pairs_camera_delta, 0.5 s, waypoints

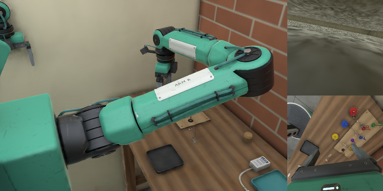R 85 -33 993, 3 83 55, 34 -53 78, 110. L -495 -117 954, 3 83 55, 93 -23 30, 110. Camera 709, -3 -83 -55

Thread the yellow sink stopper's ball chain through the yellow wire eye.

R: position x=+0 y=-4 z=-2 rotation rx=-0.2 ry=+0.0 rz=+0.0 | L: position x=+0 y=+0 z=+0 rotation rx=+0.1 ry=+0.0 rz=+0.0
